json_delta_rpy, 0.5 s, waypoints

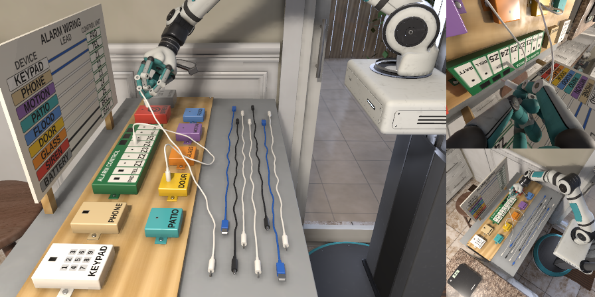R 735 -47 1008, 35 65 -67, 76 22 61, 14, tips 0 32 89, 5 -4 141, -1 -7 126, -6 4 142, 17 5 105. Base. Camera 472 915 1377, 4 -87 -49, -100 -4 -1

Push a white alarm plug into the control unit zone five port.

{"arm": {"position": {"x": 24.4, "y": 13.2, "z": -64.7}, "rotation": {"roll": 9.3, "pitch": -3.6, "yaw": -2.8}, "grip": 0.11, "thumb": {"thumb_x": 0.0, "thumb_y": -3.8, "thumb_z": 11.1}, "index": {"index_x": -11.7, "index_y": 7.4, "index_z": -10.3}, "middle": {"middle_x": -8.9, "middle_y": -6.0, "middle_z": -13.9}, "ring": {"ring_x": 9.5, "ring_y": -7.5, "ring_z": -8.3}, "little": {"little_x": 3.5, "little_y": 1.7, "little_z": -10.5}}}
